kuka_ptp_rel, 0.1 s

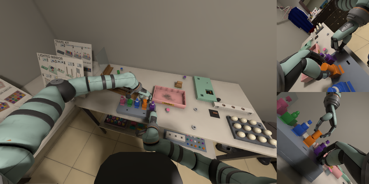R joints 14 21 -61 114 -20 -105 113, 397 -94 53, 56 -15 -82, 79 -21 58, 0, tips 13 44 102, 22 39 103, 4 36 100. L joints 77 30 -79 80 114 -54 -21, 469 -43 109, 0 1 -100, 2 100 1, 20, tips 13 -24 105, 20 -57 105, 5 -56 105. Torso joints 292. Base. Head 0 45. Camera 113 0 617, 65 0 -76, 0 -100 0

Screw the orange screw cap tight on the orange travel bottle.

L: PTP_REL {A1 -0.13, A2 -3.08, A3 2.13, A4 -5.97, A5 6.43, A6 -8.92, A7 -9.15}
L: GRIP(5.1)
